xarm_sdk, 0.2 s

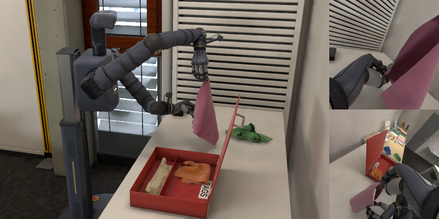R 581 -88 1188, 16 -7 -98, -12 -99 5, 0, tips 13 48 120, 21 53 125, 4 54 124, -13 51 122, -28 52 110. L 554 -40 980, 88 -19 -44, -33 -91 -26, 9, tips 15 -34 124, 21 -57 126, 4 -58 125, -12 -58 121, -27 -61 110. Base. Camera 482 -1882 1747, -5 92 -38, 100 6 0
right.set_servo_cartesian([580.9, -88.4, 1187.8, 177.0, -9.7, -6.2])
right.set_gripper_position(0)
right.move_thumb(13.3, 48.2, 120.4)
right.move_index(21.3, 53.5, 124.9)
right.move_middle(4.1, 53.9, 124.2)
right.move_ring(-12.7, 50.6, 121.9)
right.move_little(-27.9, 52.4, 109.5)
left.set_servo_cartesian([553.5, -39.8, 980.4, -149.7, -59.7, -46.6])
left.set_gripper_position(80)
left.move_thumb(15.3, -33.9, 124.5)
left.move_index(21.4, -57.5, 126.0)
left.move_middle(3.9, -58.5, 125.5)
left.move_ring(-12.4, -58.1, 121.4)
left.move_little(-27.3, -61.2, 109.6)
base.move(0.0, 0.0, 0.0)

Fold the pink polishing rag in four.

right.set_servo_cartesian([581.1, -88.1, 1188.1, 176.9, -9.8, -6.2])
right.move_thumb(16.6, 57.2, 116.5)
right.move_index(20.1, 44.5, 120.8)
right.move_middle(4.3, 51.6, 123.1)
left.set_servo_cartesian([553.7, -39.6, 980.6, -149.7, -59.7, -46.6])
left.set_gripper_position(0)
left.move_thumb(16.3, -43.9, 121.5)
left.move_index(20.4, -49.4, 124.0)
left.move_middle(3.9, -54.5, 124.5)
left.move_ring(-12.4, -51.1, 121.8)
left.move_little(-27.8, -53.5, 109.5)
